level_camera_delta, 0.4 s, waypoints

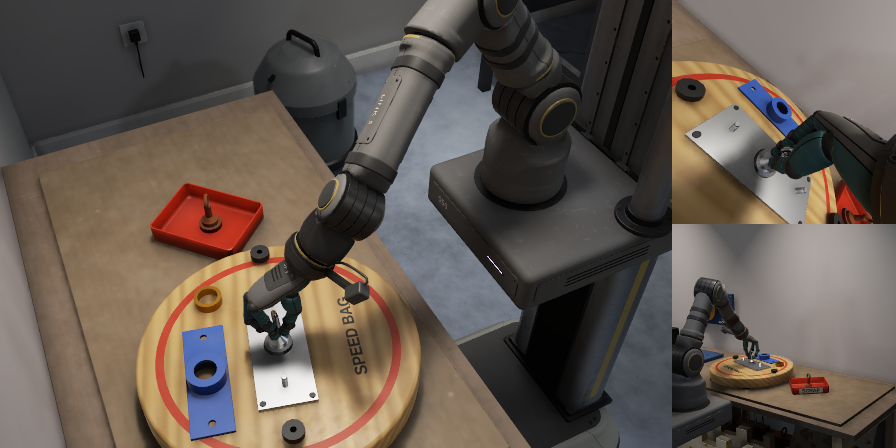R -97 785 599, 0 100 0, -98 0 -19, 3, tips 13 29 104, 17 42 105, 4 47 105. Base. Camera 1752, -2 70 71, 100 2 0

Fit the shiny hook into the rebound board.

R500500500500500500499t500499500i500501500m500501500 B500500500
